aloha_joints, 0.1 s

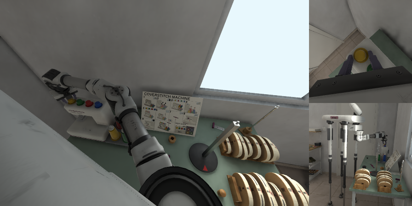R joints -51 95 -92 52 -96 68 27, 406 758 1012, 8 44 -89, 98 -20 -2, 46. Torso joints 686. Base. Head 29 46. Camera 241 39 1479, 61 33 -72, 48 -88 0
[-0.894, 1.660, -1.599, 0.908, -1.672, 1.179, 0.470, 0.42, 0.686, 0.000, 0.000, 0.000, 0.499, 0.798]

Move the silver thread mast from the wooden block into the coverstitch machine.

[-0.878, 1.685, -1.587, 0.928, -1.660, 1.202, 0.472, 0.42, 0.686, 0.000, 0.000, 0.000, 0.499, 0.798]
